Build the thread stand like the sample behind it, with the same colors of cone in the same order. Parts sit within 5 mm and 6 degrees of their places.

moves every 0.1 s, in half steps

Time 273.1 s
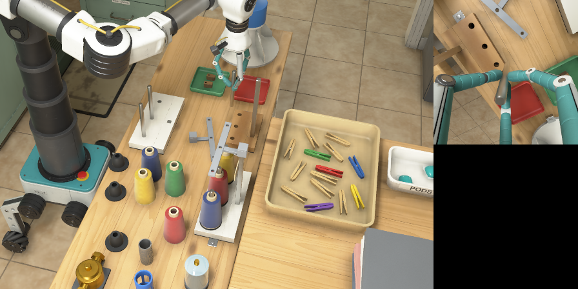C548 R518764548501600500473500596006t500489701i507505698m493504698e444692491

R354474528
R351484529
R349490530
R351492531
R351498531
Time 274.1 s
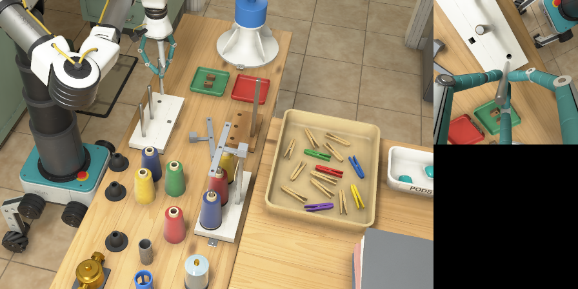C548 R466765558501600500473500596006t500489701i507505698m493504698e429699475

R489528504e492508497
hold
R499504503
hold
hold
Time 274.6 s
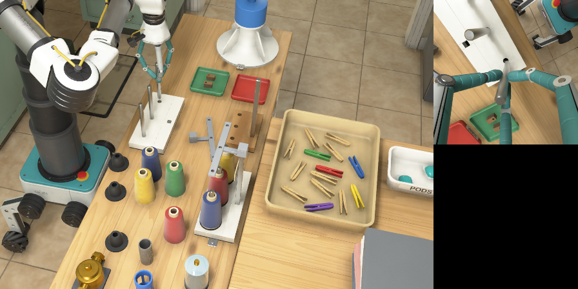C548 R465769558500600500473500596006t500489701i507505698m493504698e429700475

hold
R497498499
R498500494
R497502493
R498506494
R497510499
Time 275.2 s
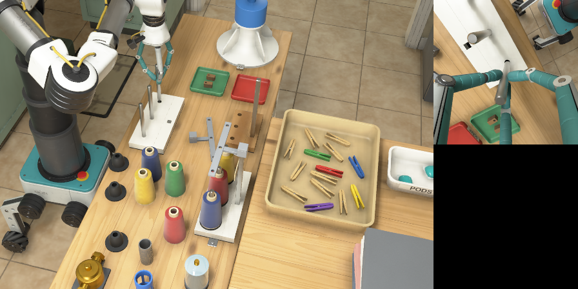C548 R465770557500600500473500596006t500489701i507505698m493504698e428700474

R498512501
R499512503
R500512504497498499500
R499510509493498498500
R499508513489500498500
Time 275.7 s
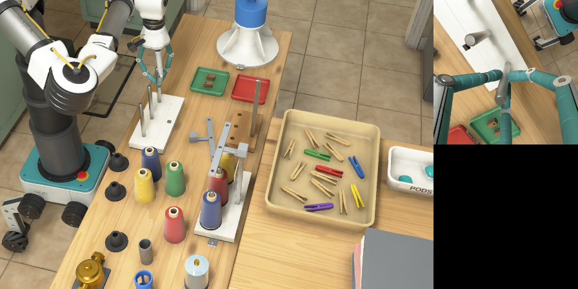C548 R465773557500600499472501596006t500488701i507505698m493504698e428702474

R498506518487500499500
R498506516487500499500
R498510511
R498512505
R497514503
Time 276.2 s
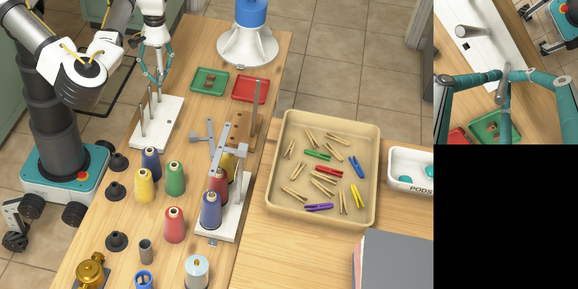C548 R465774559501600492472508596006t500489701i507505698m493504698e432703479

R497512503
R497508503
R499504503
hold
hold
hold
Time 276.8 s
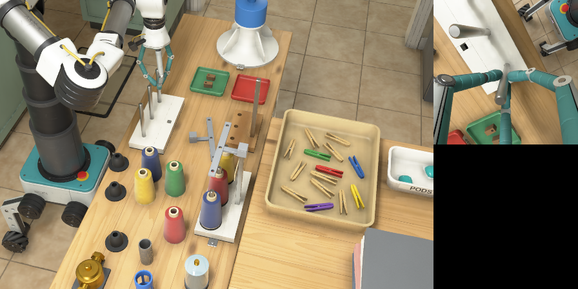C548 R465777559501600492472508596006t500488701i507505698m493504698e431704480

hold
hold
R498500501
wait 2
R499502503t500502499i496497499m504497499
Rt500501500i499500500m501500500
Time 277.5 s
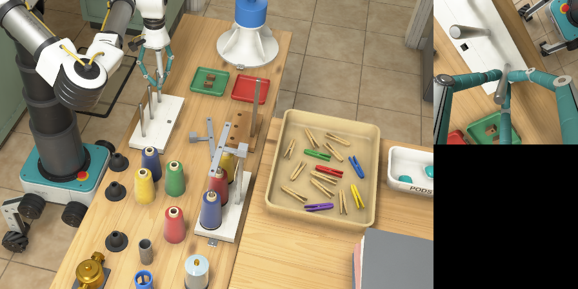C548 R465777559501600492472508596007t500487701i507505698m492504698e431704480

Rt500499500i501501500m499501500
R499496503i501501500m499501500
R499476503t500498500i502501500m498501500
R499452503t500498500i502501500m498501500
R499418503t500492499i508504500m492504500
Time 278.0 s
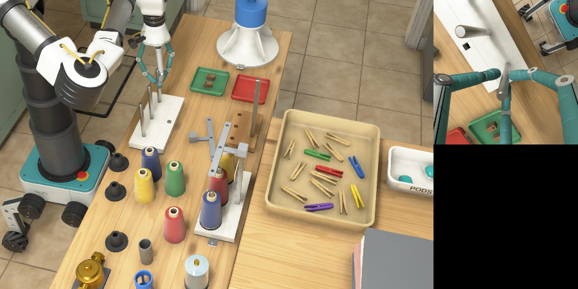C548 R465773559501600492472508596014t500484701i510507699m490506698e432703479

R497392497t500489499i513506501m487507501e517440487
R487384473500504500500t500486499i516508501m484509501e502412461
R475396441501506502500t500489500i512506501m488507501e474408433
R464426405503510501500i506504500m494503500e435424407
R456458380503512501500t500498500m498501500
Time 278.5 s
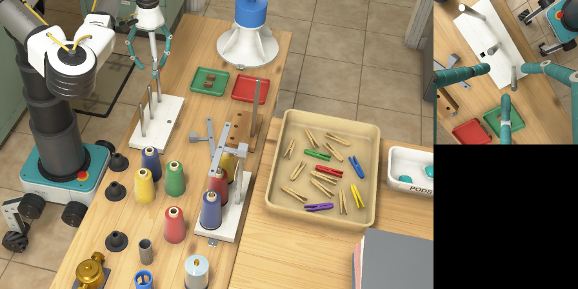C548 R462754549501600493476507597051t500468700i528516700m472516699e430688471

R454482363504514500500
R455498359504516500500
R454512357504516500500
R455520361504516500500
R454536363504516500500
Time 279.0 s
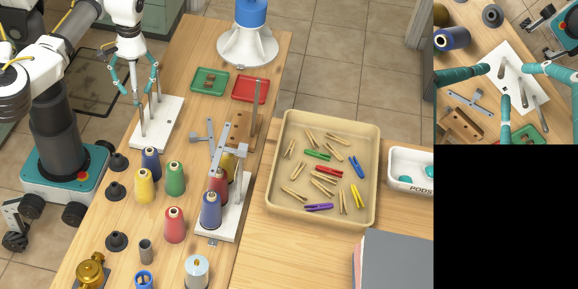C548 R453755520500600497486503599051t500468700i528516699m472516699e402684451

R451552371504516500500
R450574386503516501500
R450594408503514501500
R454608441502512499500
R457610467502510499500
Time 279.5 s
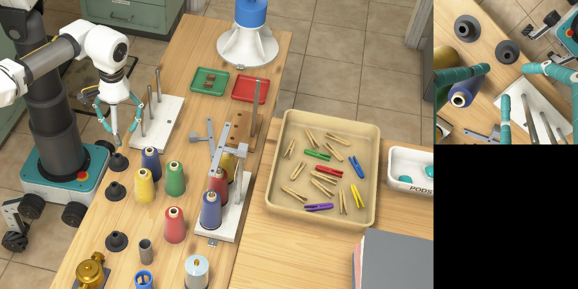C548 R443772501499600500496500600052t500468700i528516699m472516699e376682443

R468598489
R480578499
R492548501
R497524503
hold
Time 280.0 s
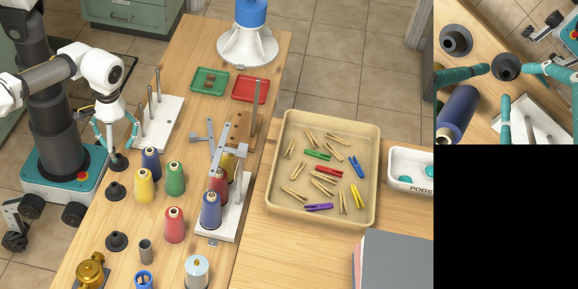C548 R440785500500600500498500600052t500468700i528516699m472516699e373686443

hold
hold
R500512504t500503499i498498500m502499500
R501526504t500505499i496497499m504498499
R500540504t500511497i488493497m512493497
R499546503t500501500i499499500m501499500
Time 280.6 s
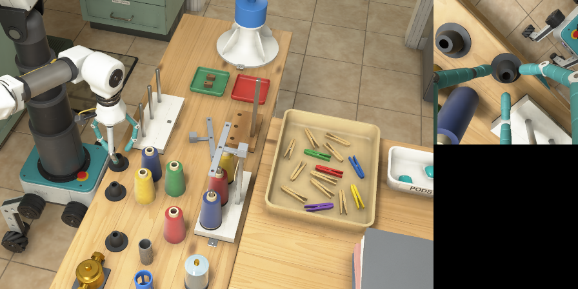C548 R440789500500600500498500600039t500474698i522513698m477513698e374688444

R499542503t500497501i503502501
R498534501m495503502
R499520503
R499510503
hold
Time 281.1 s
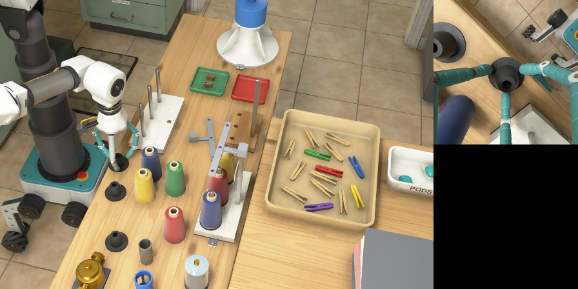C548 R440795500500600500498500600045t500471699i525515699m475514700e375691445

hold
hold
Rt500503500i498499500m503499500
Rt500505500i496498500m504497500
Rt500505500m504497500
Rt500505500i497498500m504497500
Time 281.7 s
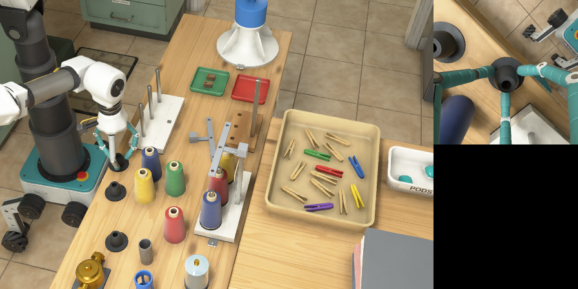C548 R440795500500600500498500600035t500476699i522513699m479512700e375691445

Rt500505500i497498500m505498500
Rt500505500i497498500m505498500
Rt500501500i500500501m501500500
Rt500504498i494496498m506496497
Rt500509497i487493496m512492496
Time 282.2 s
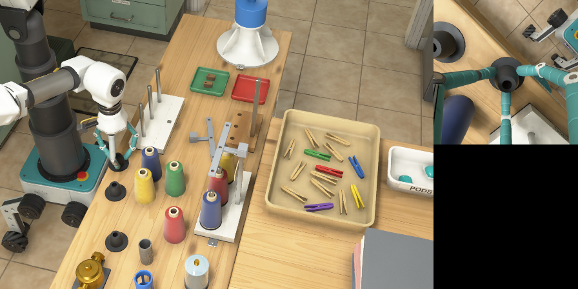C548 R440795500500600500498500600030t500480699i520512699m482511699e375691445

Rt500512496i483491494m516490494
R499494503
R499478503i485491495
R501454502500496500500
R503422503500492500500
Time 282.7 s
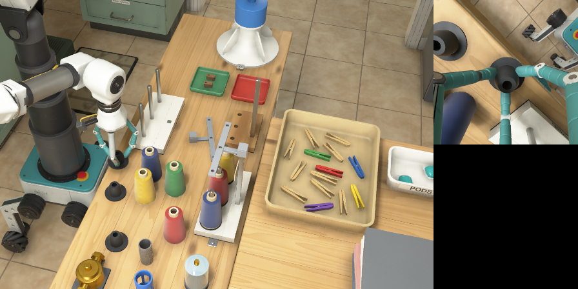C548 R440792500500600500497500600029t500481699i520511699m482510699e375690444

R509394507500488500500
R516374515500484500500
R524364523500482500500
R532366539500480500500
R540372553498478501500e557472504
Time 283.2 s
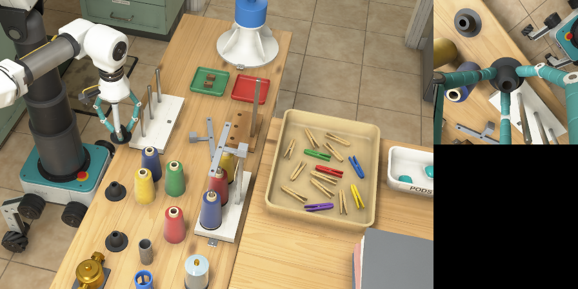C548 R445767504500600500486500599029t500481699i520511699m482510699e376683443

R548386576498478501500
R555404588498480501500
R551432590500482500500
R543460580500486500500
R528490556
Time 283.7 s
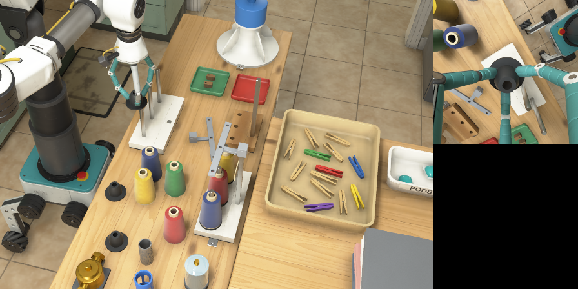C548 R455752519500600500473500596029t500481699i520511699m482510699e396682448

R515512535500496500500
R505516518i484492495m516492495
hold
hold
R499500503
hold
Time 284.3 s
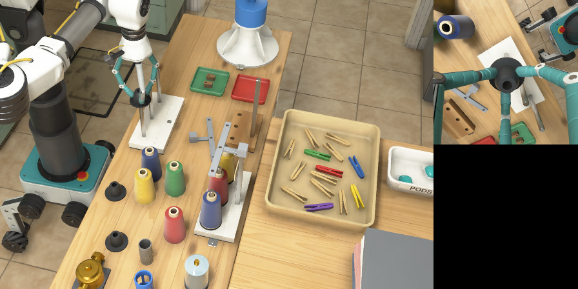C548 R457754522500600500472500596029t500481698i519512699m482510699e401684450

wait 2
R498500501
R498502501
R498506501
R497510503
R497512503
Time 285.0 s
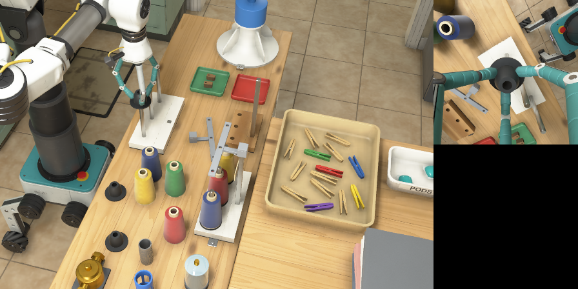C548 R457756522500600500472500596029t500481698i519512699m482510699e400685450

R497512503
R499512503
R499514503503500501500
R500512500505500502500
R500508500t500509497i484491494m517493494
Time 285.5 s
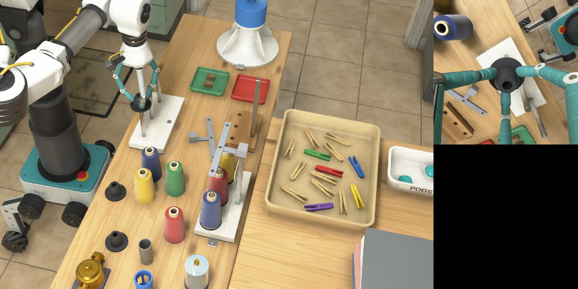C548 R457759522499600501472499596029t500481698i519512699m482510699e400686450

hold
hold
hold
R497518503
R497544503
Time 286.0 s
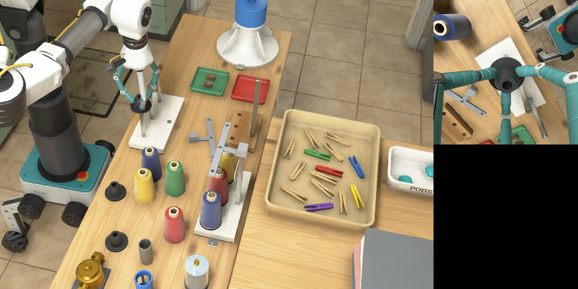C548 R457759522499600502472498596029t500481698i520511699m483510699e399686450

R498578505
R498602505
R497612503
R496606501t500509498i483493494m516492495
R496586501e491530505
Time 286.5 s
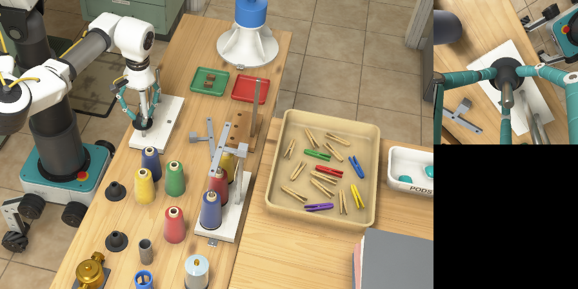C548 R457779522498600502472498596029t500481698i520511699m483510699e398695452

R497566503
R499546503
R499532503
R499518503
hold
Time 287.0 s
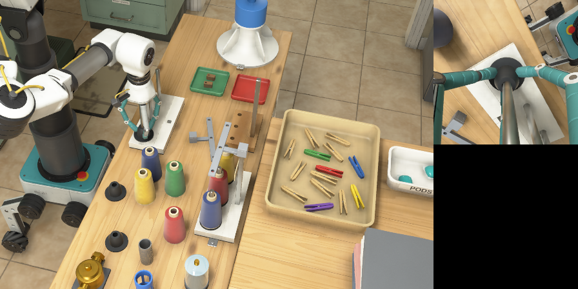C548 R457789522499600502472498596029t500481699i519512699m482510699e398699453

hold
hold
Ri484491495
hold
R499500503t500505499i492496498m509496498
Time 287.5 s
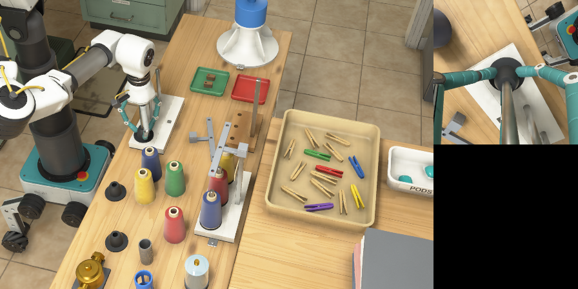C548 R456789522499600502472498596029t500480699i519511699m482510699e398699453

Rt500501500i500501500m500500501
Rt500499500i500501500m499500500
R498498501t500498500i501501500m499501500
R498486501t500497500i501501500m499501499
R498468501t500497500i502501500m498501500
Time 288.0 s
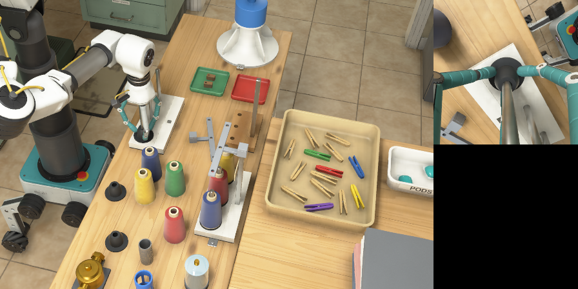C548 R456789522499600502472498596034t500478699i521513699m480511700e398699453

R499438503t500491500i507504500m492505500
R499410503i507503500
R500386504t500494500i504502500
R499372503i501500500
R495374491
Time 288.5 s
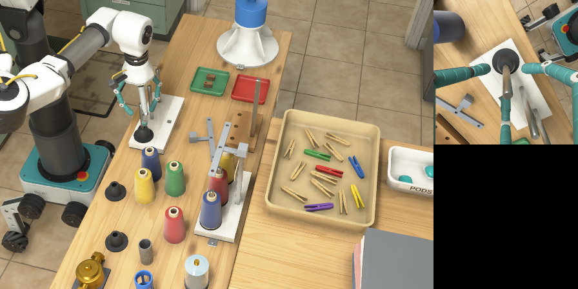C548 R457772522499600502472498596051t500469699i528517699m472516700e398692451

R486386469t500499501
R477418440
R468458410e405448459
R462494388
R459514376497500499500
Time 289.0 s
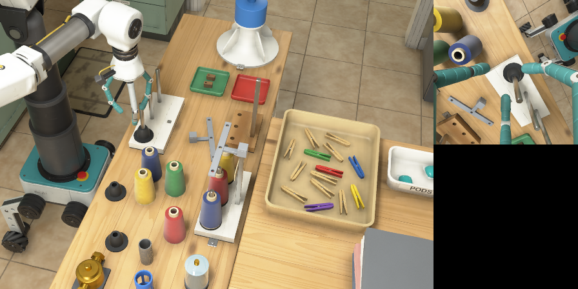C548 R452758507499600502472498596052t500467700i528516699m472516700e387682445

R459528375
R457536375
R459550381
R461562386497500499500
R468578405
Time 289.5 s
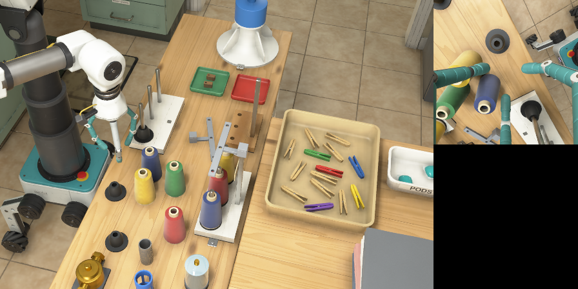C548 R443768482500600501472499596052t500467700i528516699m472516700e365676441

R475590430
R484590457497500499500
R490578480
R495556493
R498532501
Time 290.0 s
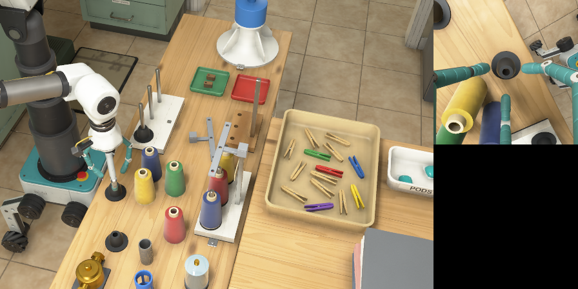C548 R441784475500600501472499596052t500467700i528516699m472516700e362678442

hold
hold
hold
hold
R497512503t500502499m502499499
R499526503t500506499i494496499m507496499
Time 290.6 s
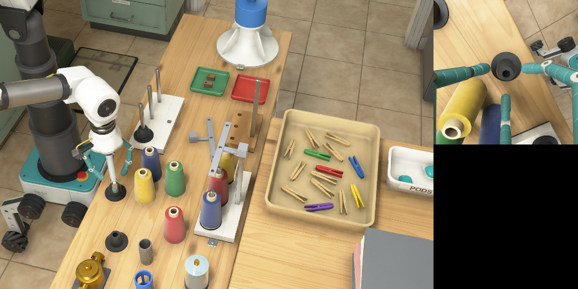C548 R441786475500600500472500596050t500469699i528516699m473515699e362679442

R499542503t500503500i499499500m502499500
R499546503t500502500i497498500m503499500
R499542503t500499501i501500501m499501501
R499534503
Rm499500500
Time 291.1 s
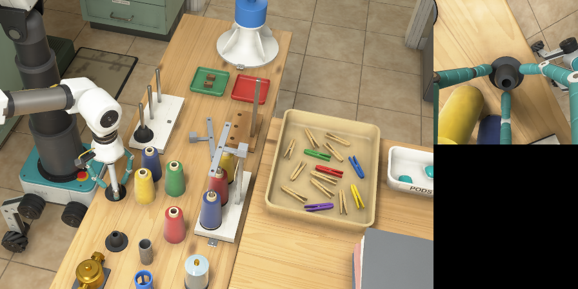C548 R441794475500600500472500596045t500471700i525514700m475515700e365682442

R497510503
hold
Rt500500499
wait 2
Rt500504500i495497500m504498500
hold
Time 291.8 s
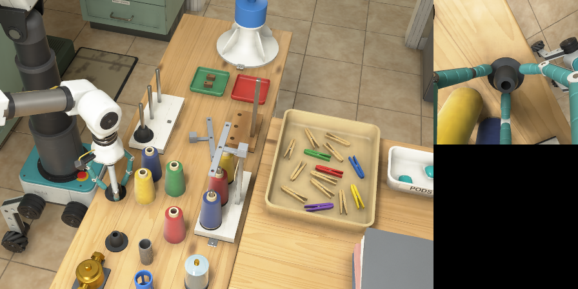C548 R441795475500600500472500596043t500472699i524514700m476514699e365683442

Rt500504500i495497500m504498500
Rt500504500i495497500m504498500
Rt500504500i495497500m504498500
Rt500504500i499500500m504498500
Rt500501500i496499499m503498499
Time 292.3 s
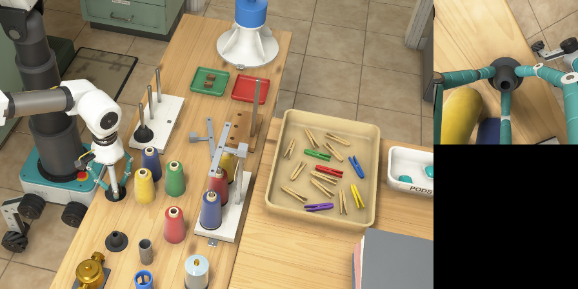C548 R441795475500600500472500596032t500478700i519511700m481511700e365683442

Rt500505498i490495496m509495497
Rt500510497i484491494m514492495
Rt500508498i488493496m512494496
R499486503
R500466504i488494496
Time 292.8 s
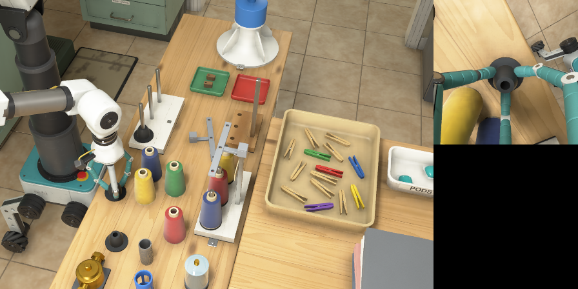C548 R441795475500600500472500596029t500479699i518510699m481511699e365683442

R501436508t500508498i487494496m512494496
R504406516
R507386529i487493496m513494496
R512376549
R517376568t500509498i486493496m514493496e521478498
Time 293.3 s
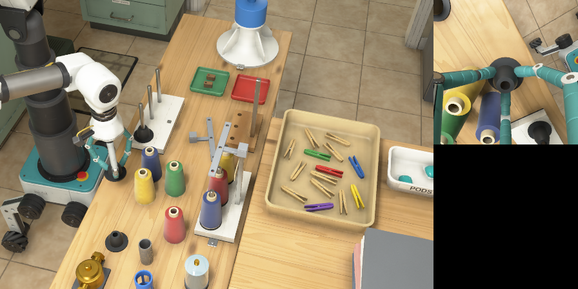C548 R443776480501600500472500596029t500479699i518510699m481511699e362678442

R523384588t500509497e541492501
R527398603m514493495e564502505
R529414615t500509497i485492495e583508509
R533426625i484492495m515492495
R535438630
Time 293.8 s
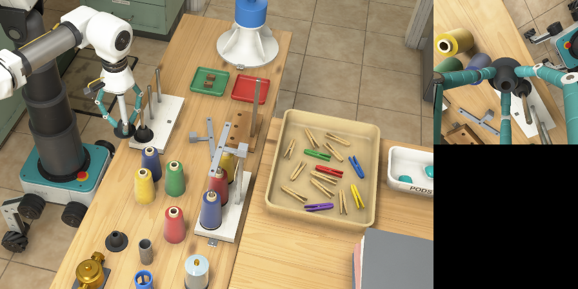C548 R449757501501600500472500596029t500479698i518510700m482511699e376678442

R537448636t500509498
R538456638t500510497i483491494m516492494
R538462640
R539468641
R533484631
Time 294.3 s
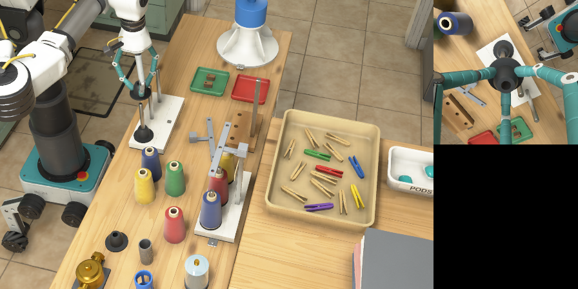C548 R457749528500600500472500596029t500479698i518510699m482511699e403683451

R527502610500498500500
R519520578
R509530546
R502530523
hold
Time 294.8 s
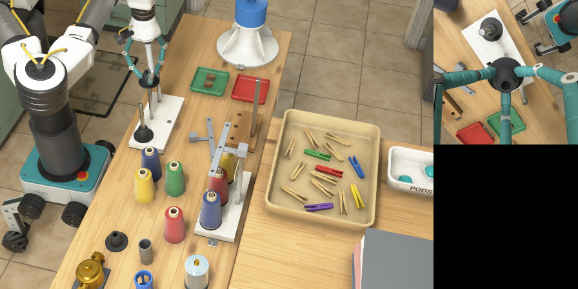C548 R461754540500600500472500596029t500479698i518510699m482511699e417688460

hold
hold
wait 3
R498500505i482492494
R498502505
R498506505
